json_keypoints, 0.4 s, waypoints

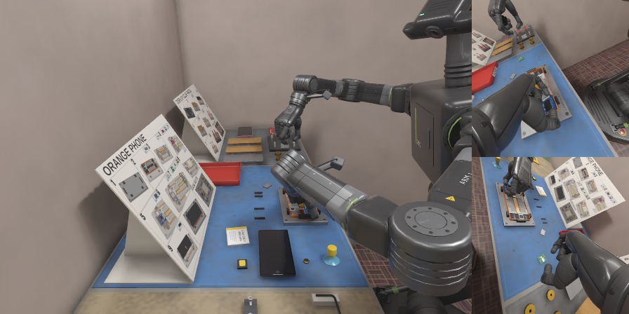R 478 -157 107, 0 0 -100, 55 84 0, 15, tips 18 26 106, 17 68 108, 7 44 74, -10 40 66, -21 39 59. L 390 139 18, -30 -10 -95, -18 98 -4, 20, tips 18 -23 107, 17 -70 109, 6 -45 63, -11 -43 56, -22 -42 51. Base. Camera 399 875 470, 25 -90 -37, -97 -25 -5
{"right": {"points": [478.9, -157.2, 227.4, 468.9, -171.8, 107.4, 488.1, -142.6, 107.4], "thumb": [17.7, 25.9, 106.2], "index": [17.4, 67.6, 107.7], "middle": [6.5, 44.0, 74.0], "ring": [-9.7, 40.4, 65.7], "little": [-21.1, 38.9, 59.3]}, "left": {"points": [425.8, 150.3, 132.2, 386.3, 158.3, 17.4, 393.5, 119.1, 19.2], "thumb": [17.5, -22.6, 106.6], "index": [17.0, -70.0, 108.5], "middle": [6.3, -44.7, 62.8], "ring": [-10.5, -43.3, 55.6], "little": [-22.2, -42.2, 51.0]}, "base": [0.0, 0.0, 0.000]}

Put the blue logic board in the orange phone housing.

{"right": {"points": [479.3, -156.8, 227.5, 469.2, -171.5, 107.5, 488.4, -142.2, 107.4], "index": [17.5, 68.0, 107.7], "middle": [6.5, 44.0, 74.1], "ring": [-9.7, 41.1, 66.0], "little": [-20.9, 39.1, 58.6]}, "left": {"points": [426.3, 150.4, 132.4, 387.0, 158.1, 17.6, 394.1, 119.1, 19.4], "thumb": [17.5, -21.5, 106.7], "index": [16.5, -71.0, 108.2], "middle": [6.4, -44.7, 62.8], "ring": [-10.8, -43.7, 55.4], "little": [-21.8, -42.2, 51.0]}, "base": [0.0, -0.8, 0.000]}
